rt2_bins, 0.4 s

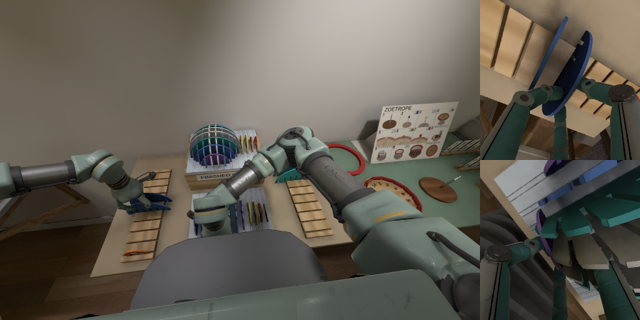R 282 47 67, 0 0 -100, 52 -85 0, 31, tips 0 -30 147, 8 5 145, -27 15 146. L 437 349 88, 0 0 -100, -50 -86 0, 26, tips 0 30 147, 3 -2 143, -26 -15 146. Base. Camera 104 -6 684, 65 -8 -75, -11 -99 0

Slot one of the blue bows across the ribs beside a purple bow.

0 127 128 135 128 128 128 200 128 128 128 128 128 128 128 128 128 128 128 133 128 128 128 210 128 128 127 128 128 128 128 126 128 128 128 128
